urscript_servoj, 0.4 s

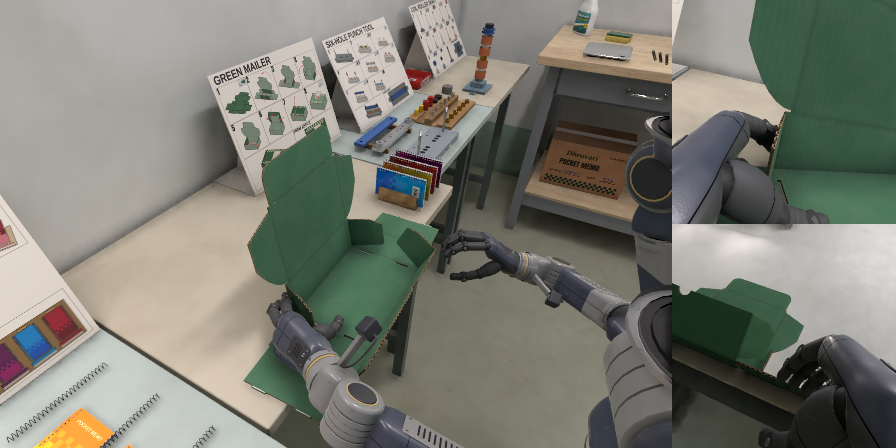R joints 39 -19 12 89 113 -86 -106, 368 -234 773, 80 49 -34, 35 9 93, 50, tips 15 14 124, 21 79 125, 4 79 125, -13 80 122, -27 82 109. L joints 13 1 -8 100 60 -45 -3, 523 78 818, 31 -81 -49, -94 -18 -30, 83, tips 29 -1 125, 22 -102 125, 6 -95 126, -10 -41 59, -21 -41 54. Torso joints 474. Base. Camera 211 514 1402, 42 -69 -59, -86 -52 0
servoj([0.6732, -0.3362, 0.2169, 1.5590, 1.9806, -1.5034, -1.8432]) # right
rq_move(122) # right
set_thumb([0.015, 0.014, 0.124]) # right
set_index([0.021, 0.079, 0.125]) # right
set_middle([0.004, 0.079, 0.125]) # right
set_ring([-0.013, 0.080, 0.122]) # right
set_little([-0.027, 0.082, 0.109]) # right
servoj([0.2281, 0.0194, -0.1450, 1.7490, 1.0413, -0.7806, -0.0547]) # left
rq_move(34) # left
set_thumb([0.029, -0.001, 0.125]) # left
set_index([0.022, -0.102, 0.125]) # left
set_middle([0.006, -0.095, 0.126]) # left
set_ring([-0.010, -0.041, 0.059]) # left
set_little([-0.021, -0.041, 0.054]) # left
set_torso([0.474])
set_base([0.000, 0.000, 0.0000])

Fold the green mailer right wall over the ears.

servoj([0.6371, -0.1569, 0.1007, 1.2460, 2.0875, -1.5488, -2.1065]) # right
set_index([0.021, 0.080, 0.125]) # right
set_ring([-0.013, 0.081, 0.122]) # right
servoj([0.2202, 0.0023, -0.1540, 1.7186, 1.0781, -0.7531, -0.0922]) # left
rq_move(26) # left
set_thumb([0.015, 0.002, 0.125]) # left
set_index([0.024, -0.100, 0.126]) # left
set_middle([0.006, -0.098, 0.126]) # left
set_ring([-0.010, -0.040, 0.062]) # left
set_little([-0.021, -0.040, 0.056]) # left
set_base([0.000, 0.000, 0.0001])
